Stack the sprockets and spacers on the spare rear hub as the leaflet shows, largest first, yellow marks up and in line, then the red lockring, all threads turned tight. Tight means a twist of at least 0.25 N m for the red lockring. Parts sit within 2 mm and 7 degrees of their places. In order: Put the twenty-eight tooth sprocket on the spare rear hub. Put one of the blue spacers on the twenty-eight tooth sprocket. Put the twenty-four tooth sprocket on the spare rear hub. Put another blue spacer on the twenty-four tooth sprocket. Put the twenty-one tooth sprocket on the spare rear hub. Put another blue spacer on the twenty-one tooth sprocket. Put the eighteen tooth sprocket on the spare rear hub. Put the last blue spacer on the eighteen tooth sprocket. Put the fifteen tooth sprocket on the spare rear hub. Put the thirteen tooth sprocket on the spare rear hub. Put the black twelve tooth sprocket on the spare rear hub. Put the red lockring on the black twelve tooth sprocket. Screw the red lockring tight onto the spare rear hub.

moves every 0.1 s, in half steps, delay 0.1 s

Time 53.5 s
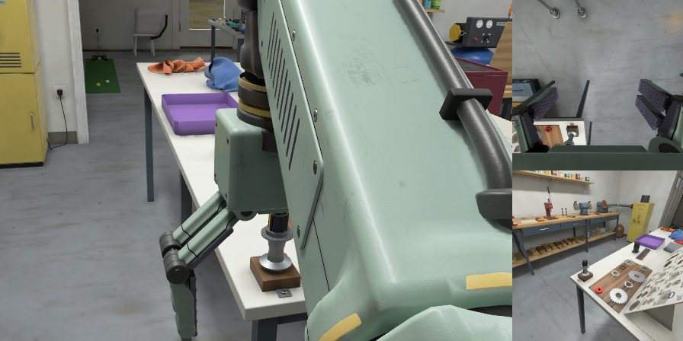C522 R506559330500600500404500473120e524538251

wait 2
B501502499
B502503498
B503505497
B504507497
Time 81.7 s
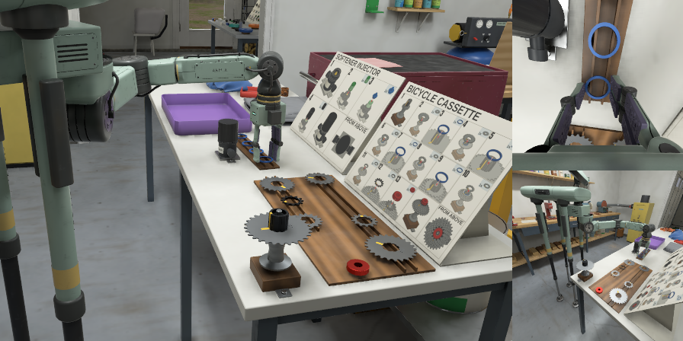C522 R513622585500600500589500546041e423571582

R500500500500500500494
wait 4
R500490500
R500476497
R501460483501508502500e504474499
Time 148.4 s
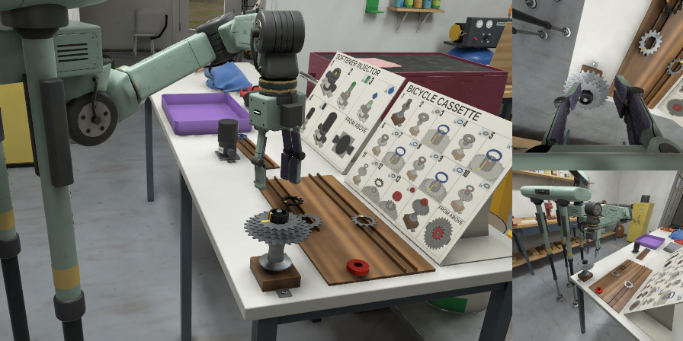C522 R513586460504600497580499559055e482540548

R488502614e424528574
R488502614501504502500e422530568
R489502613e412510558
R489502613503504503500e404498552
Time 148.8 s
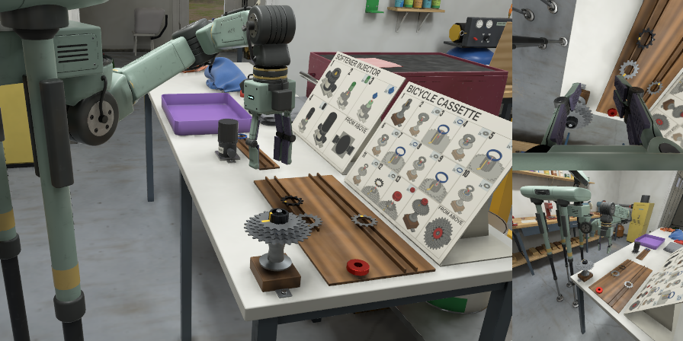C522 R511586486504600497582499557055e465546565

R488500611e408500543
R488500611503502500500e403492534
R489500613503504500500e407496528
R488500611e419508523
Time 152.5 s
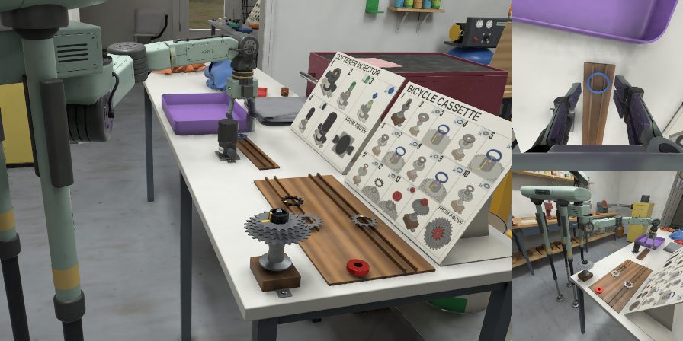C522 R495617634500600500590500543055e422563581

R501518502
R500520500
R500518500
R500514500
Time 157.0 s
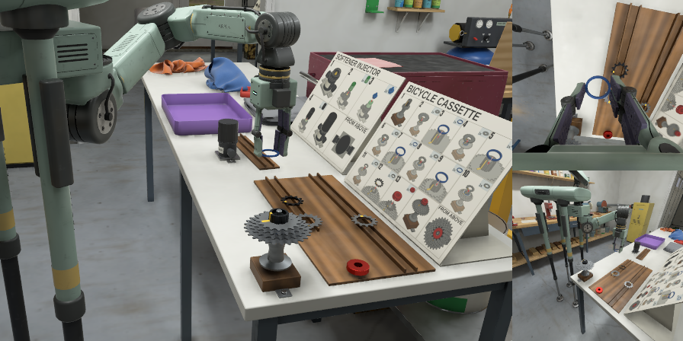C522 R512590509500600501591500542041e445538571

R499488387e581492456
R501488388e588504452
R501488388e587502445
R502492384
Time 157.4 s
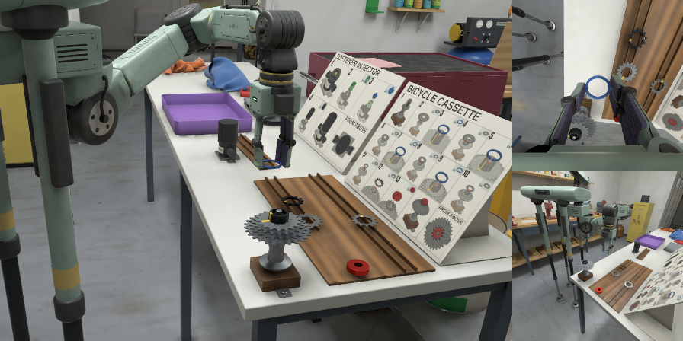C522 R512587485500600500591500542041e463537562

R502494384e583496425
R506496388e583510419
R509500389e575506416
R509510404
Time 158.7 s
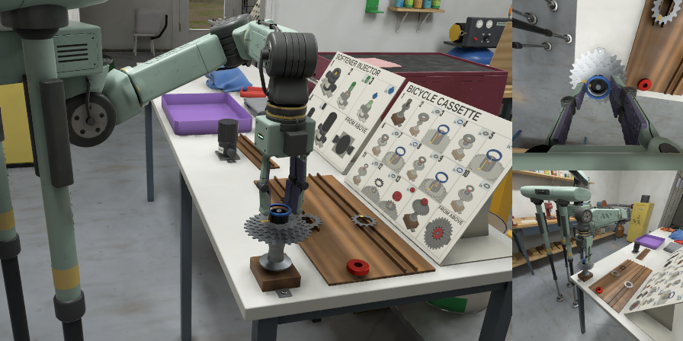C522 R515592446500600500591500542041e492539533

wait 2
R501502502
R501506502
R500510500
R500512500
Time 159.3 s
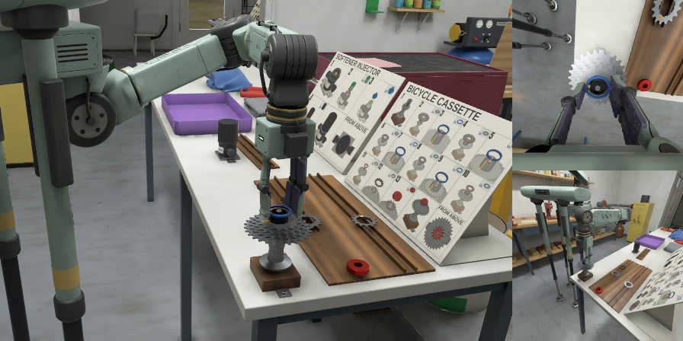C522 R515593446500600500591500542041e492539533

R500512500
R500512500
R500510500
R500508500500500500510
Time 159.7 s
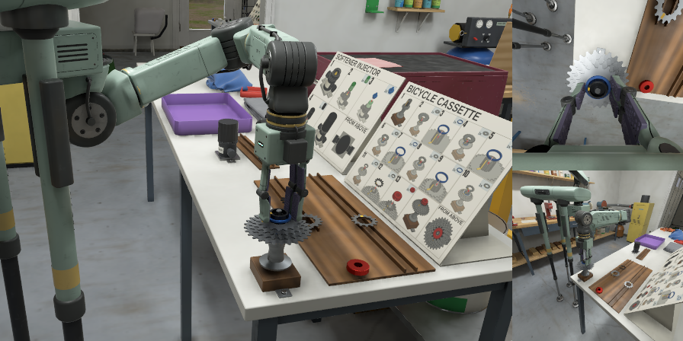C522 R515596446500600500591500542041e492540534

R500502500500500500509
R500502500
hold
hold
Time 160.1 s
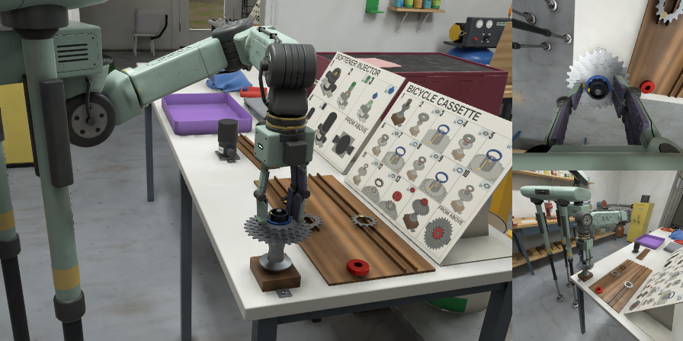C522 R515597446500600500591500542050e493541534

hold
R500490500500498500526e494486500
R500476503
R505462512
R511456525
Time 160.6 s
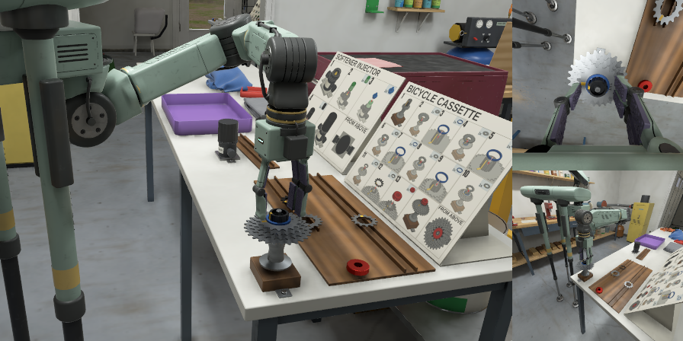C522 R515593447500600500590500543059e492539534

R521460551500498500500
R530474574
R538490592e462506557
R539502596
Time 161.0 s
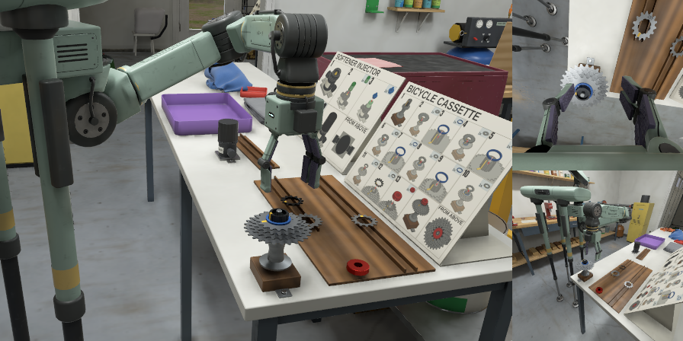C522 R520586459500600500590500544076e487538540

R539518599
R536534593502498499500
R535554586e470534545
R530568574e475536538
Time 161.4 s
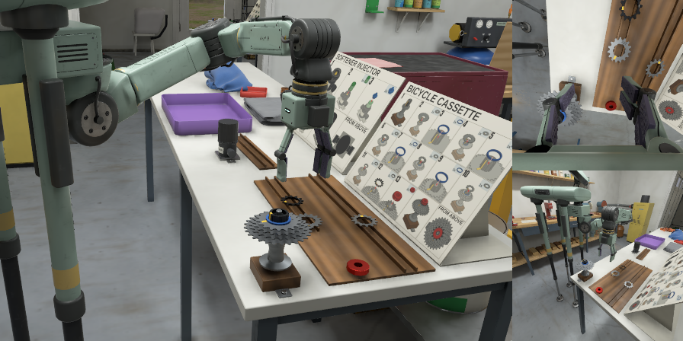C522 R528591479500600500589500545076e479543552

R527580567501498502500e479542534
R522582555500498500500e484544527
R518578542e487540522
R514568531
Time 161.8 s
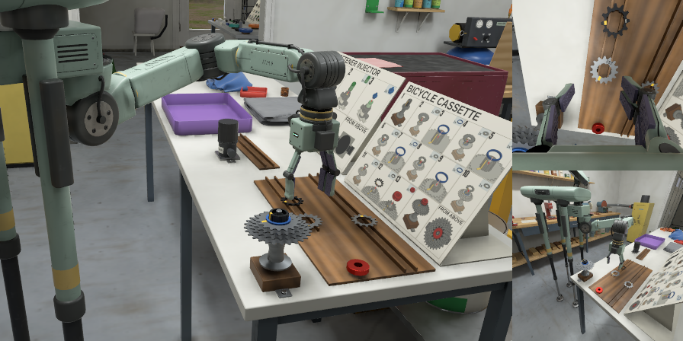C522 R533608492499600500589501546076e475552560

R507550518
R504534507
R498518501
R500508500
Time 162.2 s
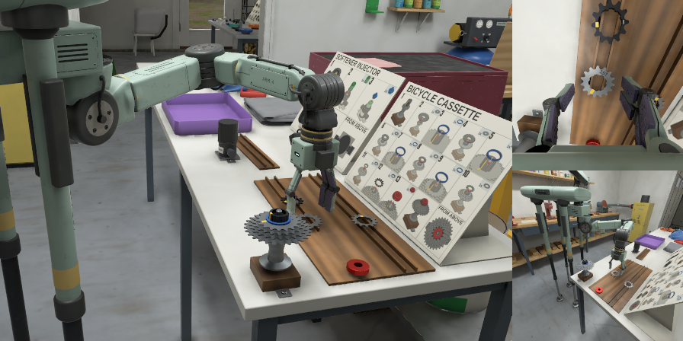C522 R535617496500600500589500545076e473558562

R500504500
hold
hold
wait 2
R500510500
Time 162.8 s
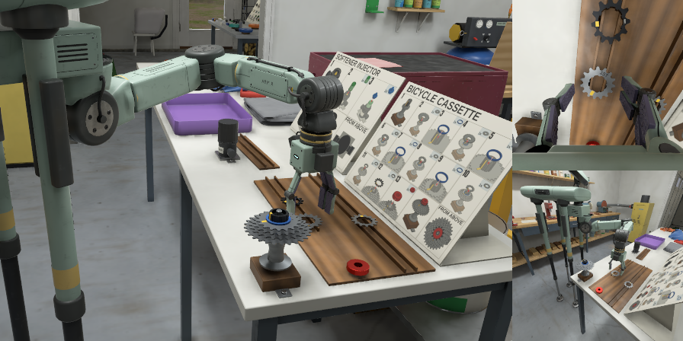C522 R534618496500600500589500545076e473559562

R500518500
R500522500
R500520500
R500514500
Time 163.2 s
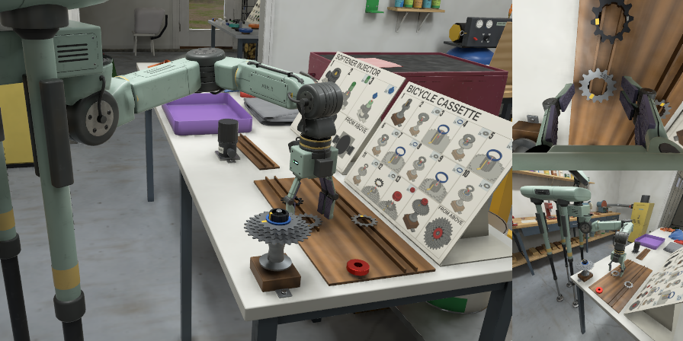C522 R534622496500600500589500545076e474561562

hold
hold
R500500500500498500479
hold
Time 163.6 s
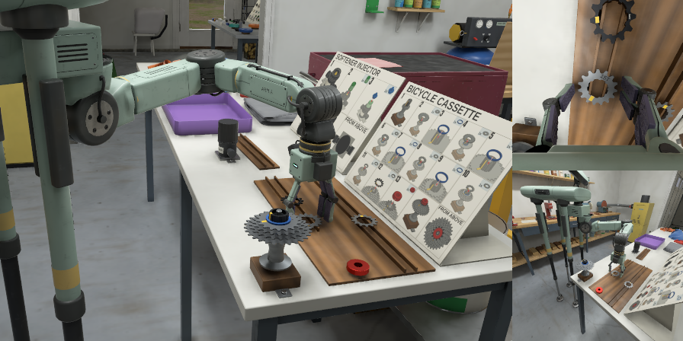C522 R534623495500600500589500546076e474562562

hold
hold
hold
hold
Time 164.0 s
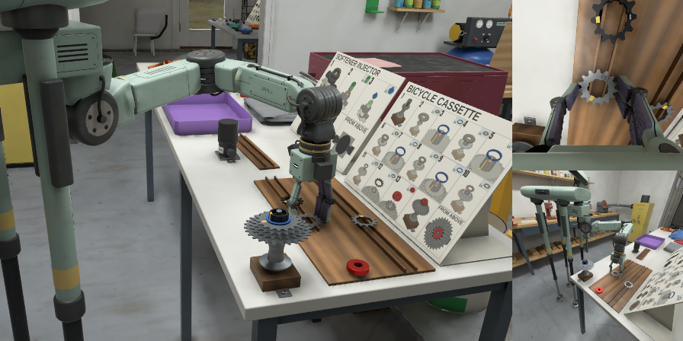C522 R534623495500600500589500546062e474562562

R500500500500500500492
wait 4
R500490500
R499476498500502500500e499482498
R498458494500510500500e502470493
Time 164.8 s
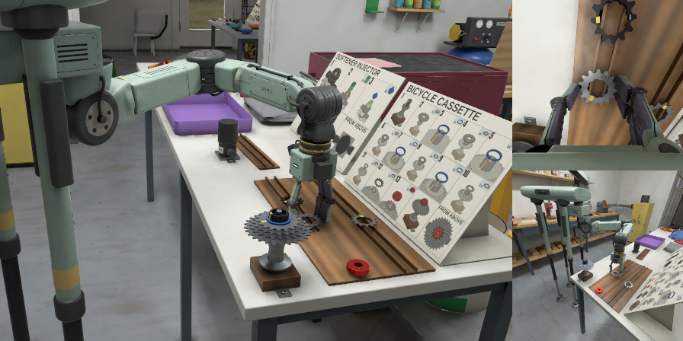C522 R534623495500600500589500546062e474562562

R495444486500520500500
R489438475500528500500
R487436466500536500500
R484440461501538502500
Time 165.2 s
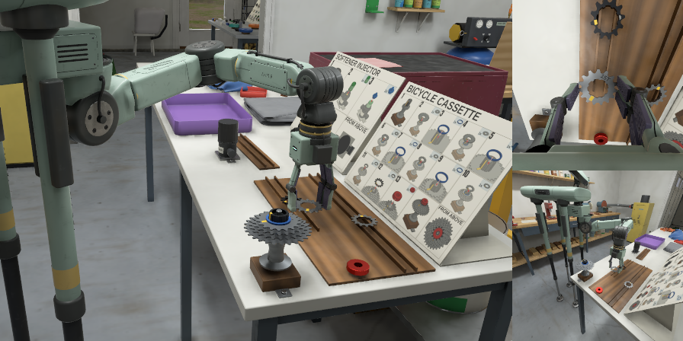C522 R533612493500600500594500535062e474556561

R484444458501538502500
R482444455500538500500e519474476
R480448453500540500500e517476477
R479452449500540500500e520476472
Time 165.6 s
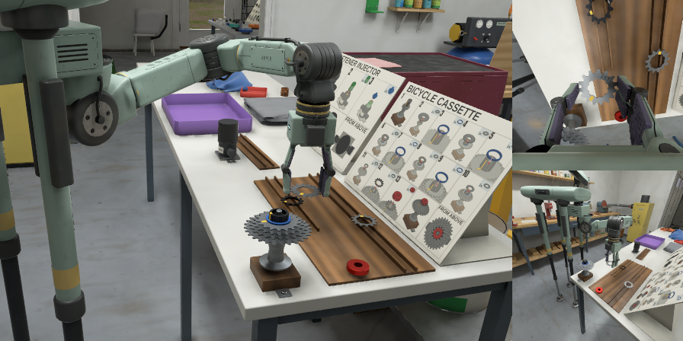C522 R530599484500600500600500507062e478551557

R480458446498538501500
R477462440500538503500
R475470437500538500500
R473482436500538500500
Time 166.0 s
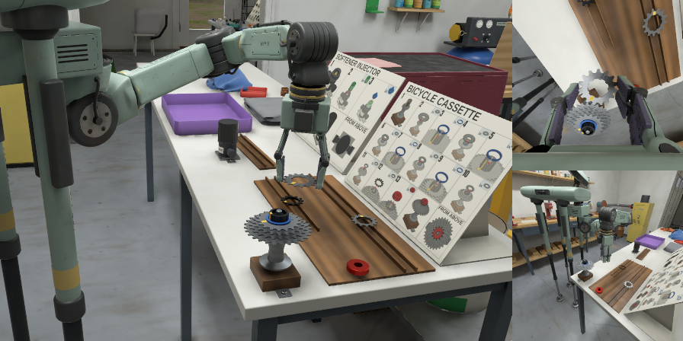C522 R526591474500600500598500482062e483547550

R473490433500538500500e531492457
R473496433498538501500e530492455
R473502433498538501500
R475510437500534500500
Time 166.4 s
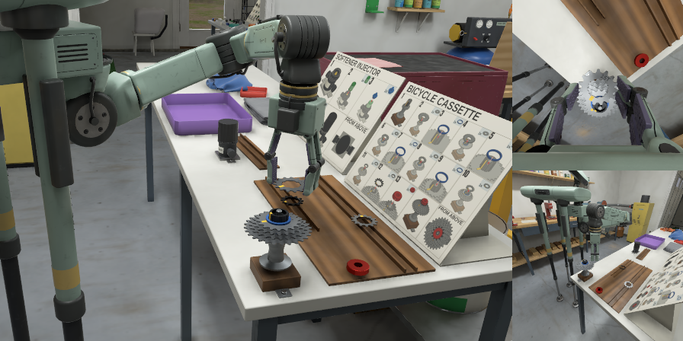C522 R520587458500600501588500452062e490545541

R477518443500530500500
R484522463498522501500
R491524481498512501500
R499518496
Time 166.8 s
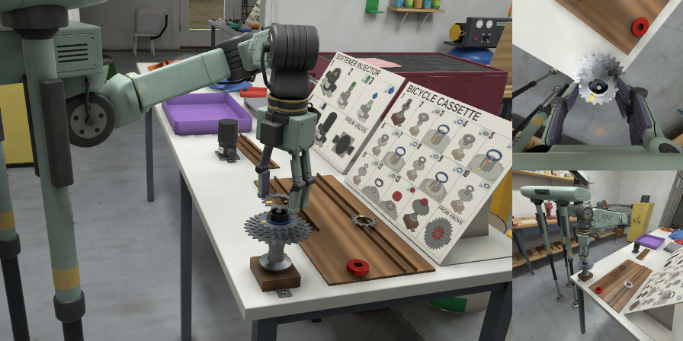C522 R515590447500600501575501434062e495547533

R500510500499500498500
R500504500
R500502500
R500502500
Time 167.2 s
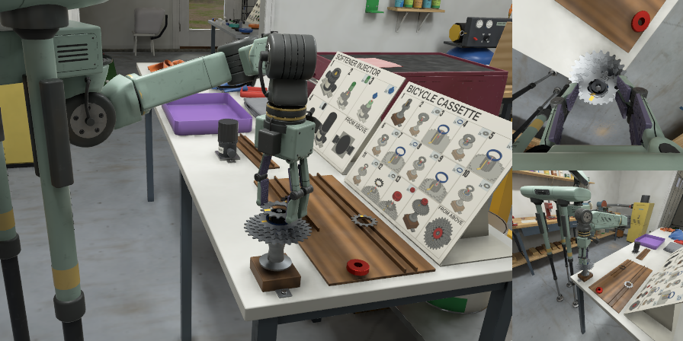C522 R515593446500600500574500433062e496549533

R500502500
hold
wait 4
R502502499
R500504497
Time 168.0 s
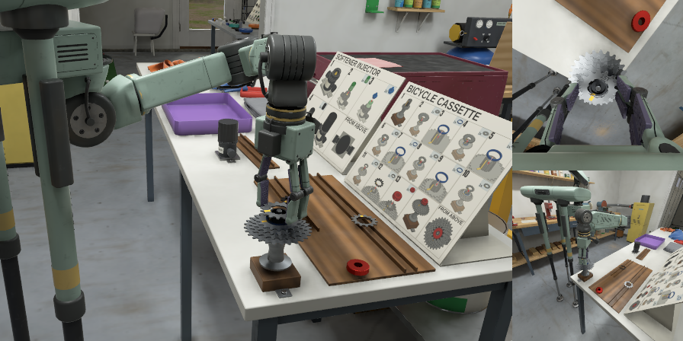C522 R515593446500600500574500433062e496549533

R500504497
R500504500
hold
R498502501
R497504503
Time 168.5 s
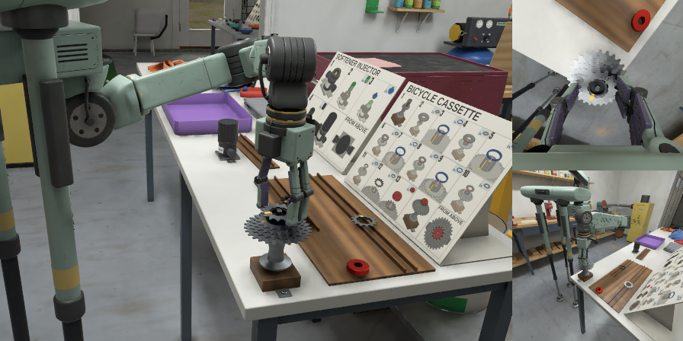C522 R515594446500600500574500433062e496550533

hold
hold
R501500502
R503500500e499492498
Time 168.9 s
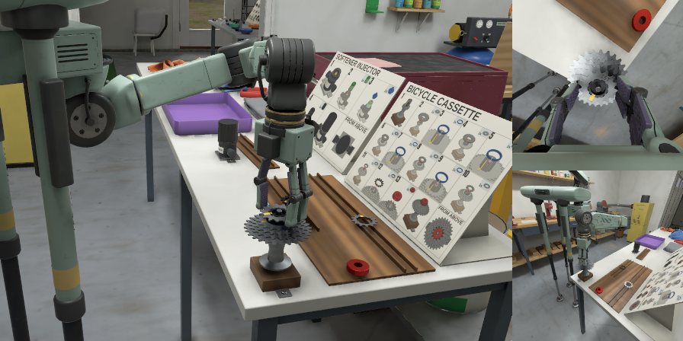C522 R515595446500600500574500433062e496550533

R501502502
R501502502
hold
R500502500
hold
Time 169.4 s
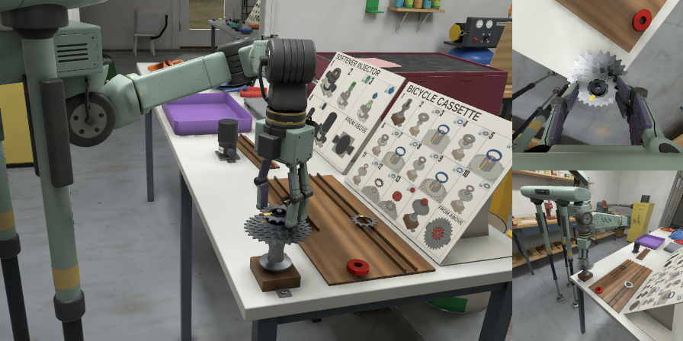C522 R515595446500600500574500433062e496549533

hold
hold
R500500500498502501500
R500502500495502504500
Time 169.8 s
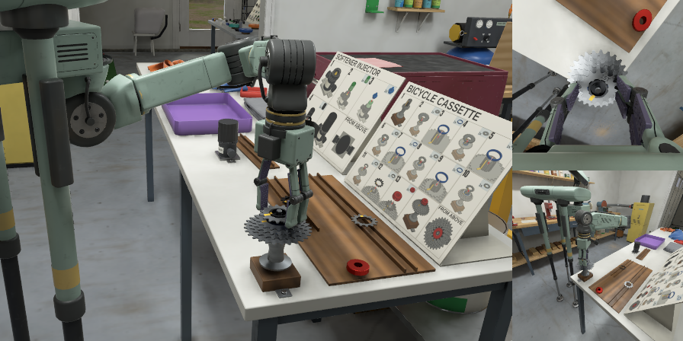C522 R515595446500600500574500433062e496549533

R500506500
R500508500
R500508500
R500506500501500502510
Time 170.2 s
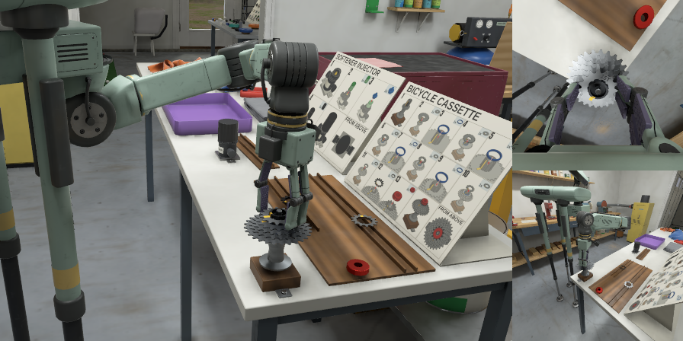C522 R515596446498600498574500432062e496551534

R500502500501500502509
R500500500500500500500
hold
hold
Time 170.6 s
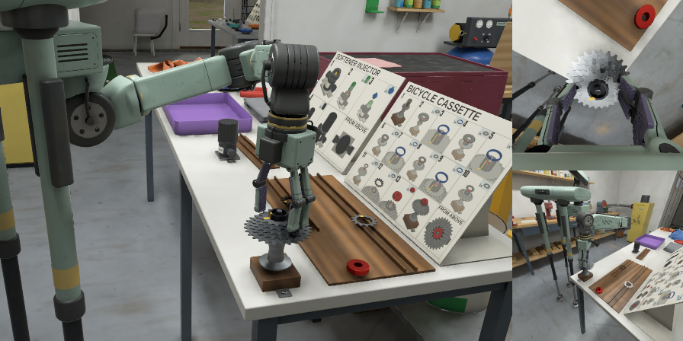C522 R515597446498600498574500432071e496551534

hold
R500490500500494500497
R501476502500488500500
R511460509500482500500
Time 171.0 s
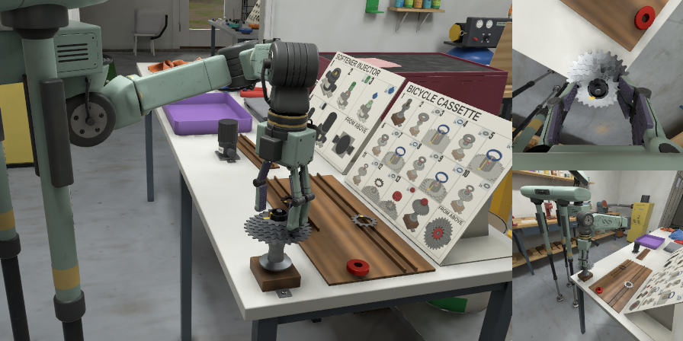C522 R515595446498600498576500435068e496551534

R521456521502480499500
R541462541502478499500e482476519
R558476558502478499500e480486526
R572490570500478500500e479498531
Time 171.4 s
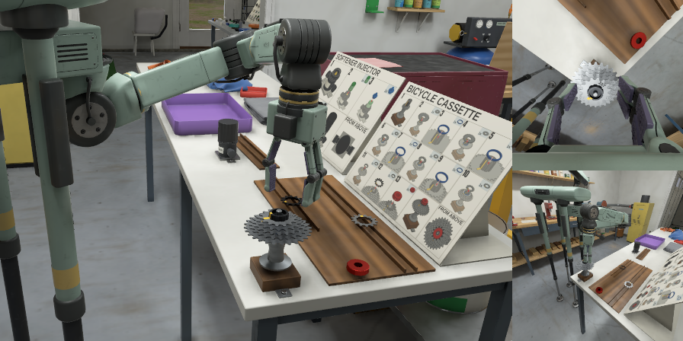C522 R521587453499600499584500446068e493547536

R576500575500478500500e482508531
R577512576502478499500e485514529
R574522576502478499500e488514523
R573536574502478499500e492516518
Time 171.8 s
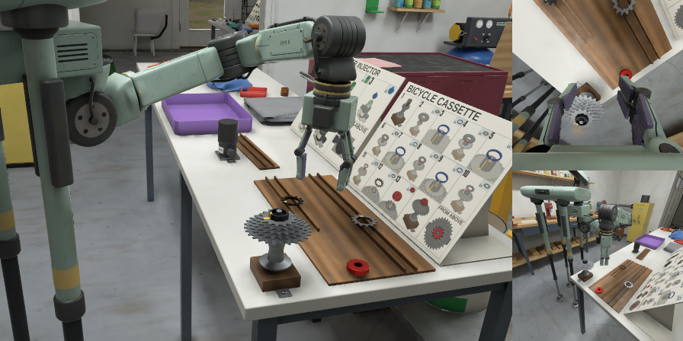C522 R537588468499600498592500461068e490548542

R570546571502478499500e495522515
R568554566502480499500e499528511
R567556564503478497500e499530511
R565560565503478497500e502528506
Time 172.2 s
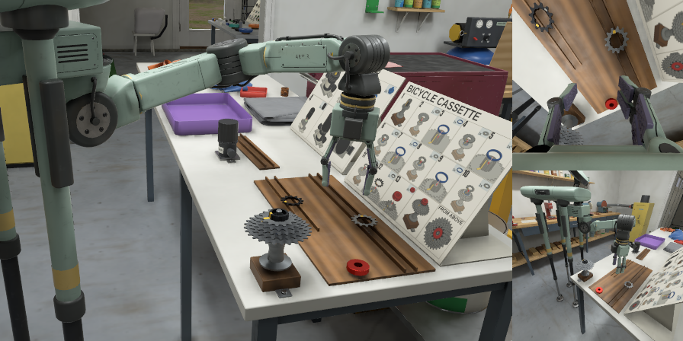C522 R552598483499600499597501476068e489552546

R561562561502478499500e503526503
R551560549502480499500
R539558535500484497500
R521544518500490497500
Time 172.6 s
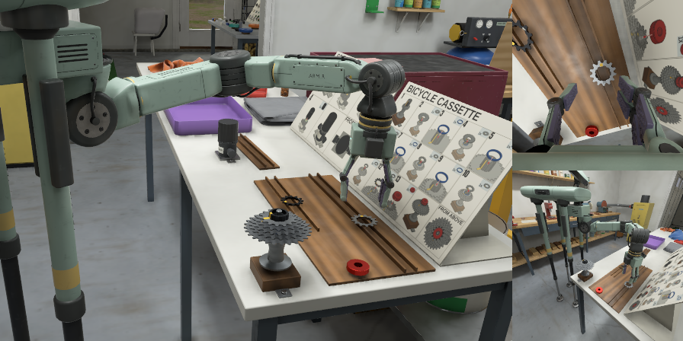C522 R562609495499600500599501490068e490559546

R507534508502494499500
R503518500
R500510497
hold
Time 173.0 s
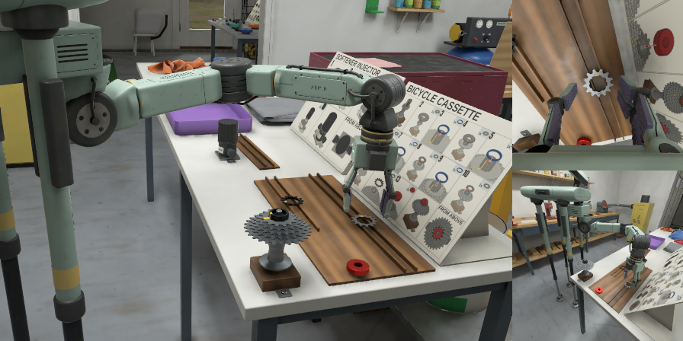C522 R565616497500600500600500495068e490563546

R500502500
hold
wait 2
R500510500
R500520500
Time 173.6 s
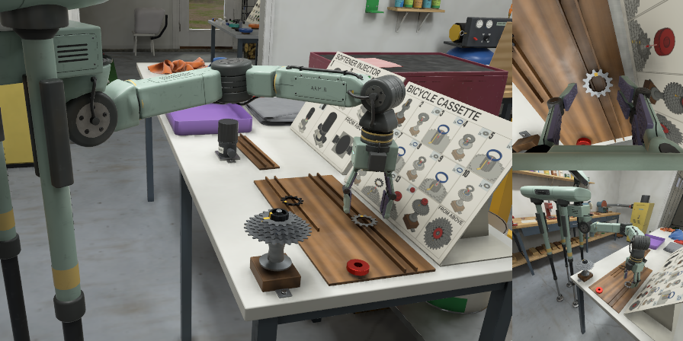C522 R565617497500600500600500495068e490563546

R500524500
R500520500
R500514500
hold
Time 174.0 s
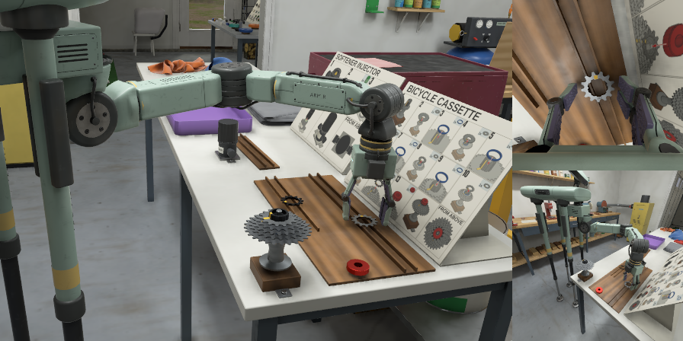C522 R565621497500600500600500495068e490565547

R500502500
R500500500500500500479
hold
hold
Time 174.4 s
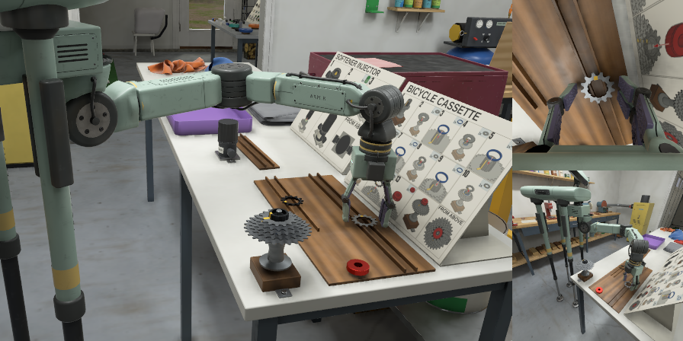C522 R565622497500600500600500495067e490566547

hold
hold
hold
hold
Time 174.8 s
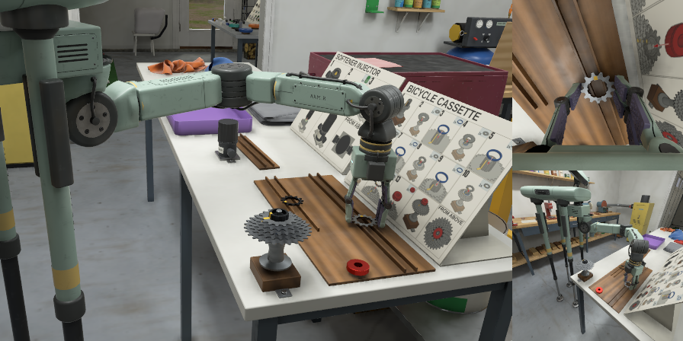C522 R565622497500600500600500495054e490566547

R500500500500500500492
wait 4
R500488500
R499476498500498500500e499480498
R493460492500490500500
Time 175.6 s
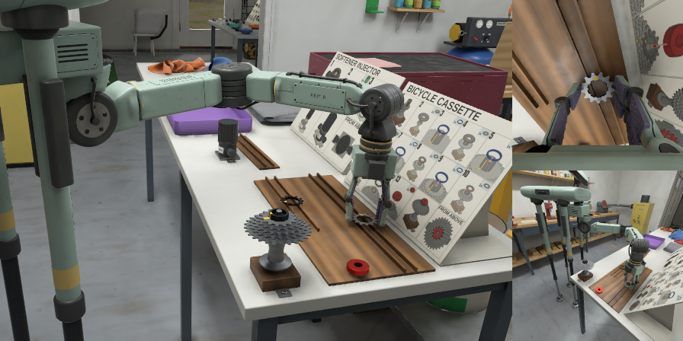C522 R565620497500600500600500495054e490566547

R487452488500482500500
R479450479500472500500
R474456473500466500500
R470460468500464500500
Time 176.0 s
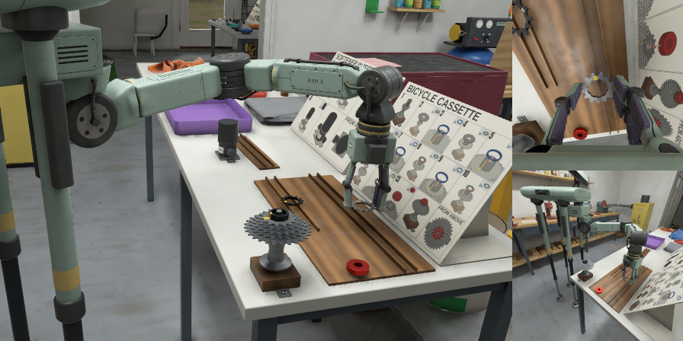C522 R562611494500600500599500511054e489560546

R465464466500462500500e496476501
R464466465500462500500e497470497
R464468465498462501500e497474497
R464470465498462501500e497480497
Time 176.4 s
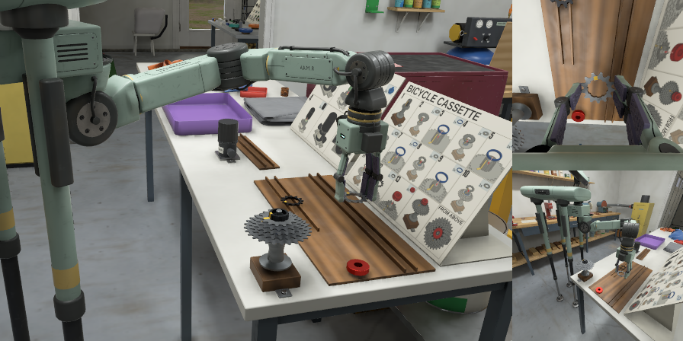C522 R555603486501600501593499538054e488555547

R464468465498464501500e498476494
R464468462500462500500
R464468462500462500500
R461468462498462501500
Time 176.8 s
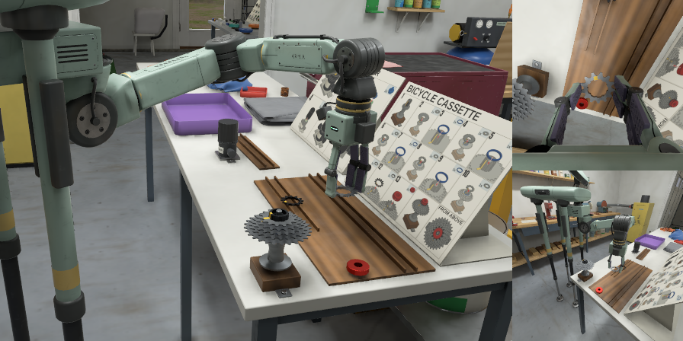C522 R548597480501600501581499559054e488550546

R463470463498462501500
R463472463498462501500e498470489
R461474462500462500500e498466486
R460478460500464500500e498470486
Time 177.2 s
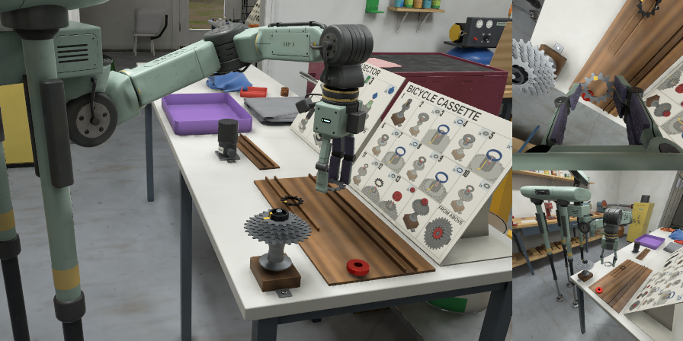C522 R539590471500600500558500581054e487544544

R459482459498464501500e500474484
R459484459498462501500e500474484
R459488459500462500500e500474482
R459494459500462500500e505486482
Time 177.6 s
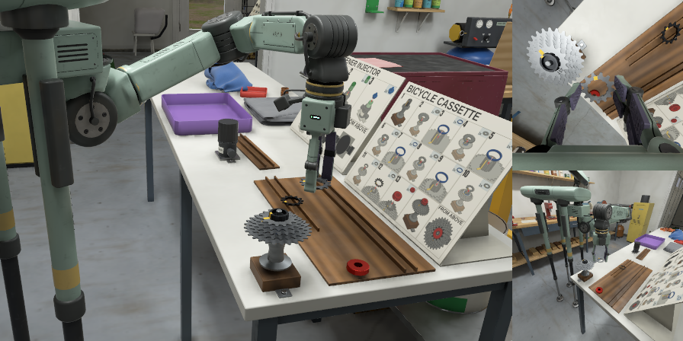C522 R532587463500600500537500593054e487538541

R459496459498464501500e514506483
R458500457498464501500e514504483
R458504457500464500500e511494480
R459510459500466500500e514502480
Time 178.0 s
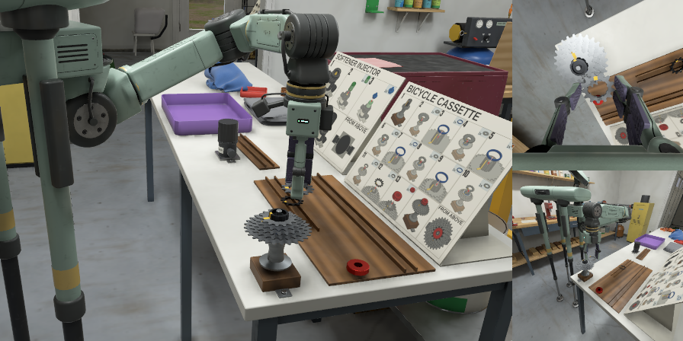C522 R522586453500600500507500600054e489537537

R463516463498470501500e518518484
R473522476498478501500e516522488
R487522488500490500500
R495518494500496500500
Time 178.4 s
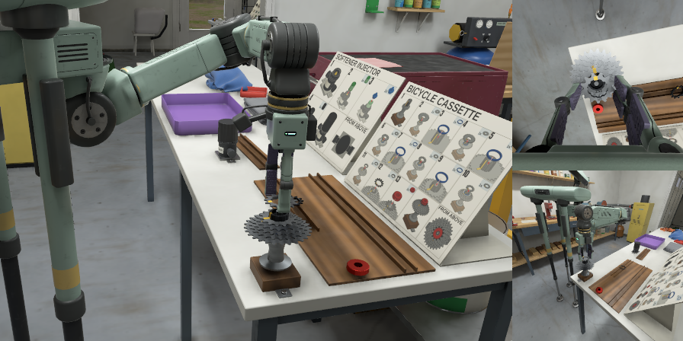C522 R515590447500600500489500599054e492538533

R499510498
R500506500
hold
R500502500
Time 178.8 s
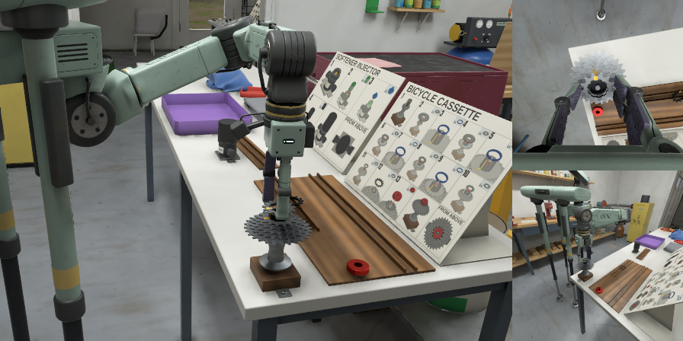C522 R515592446500600500488500599054e492540533

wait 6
R501502502
R503504503
R501506502
R500506500
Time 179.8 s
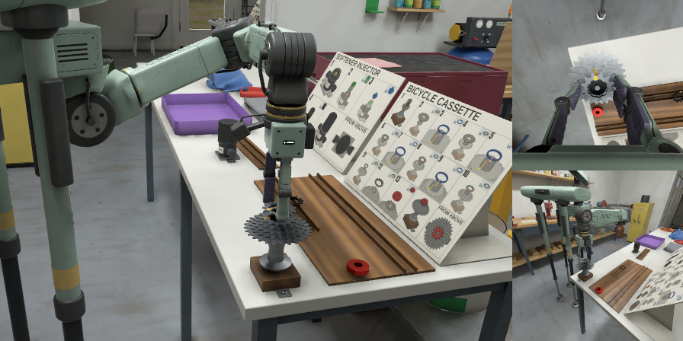C522 R515593446500600500488500599054e493540534

hold
R500502497
hold
R500502497
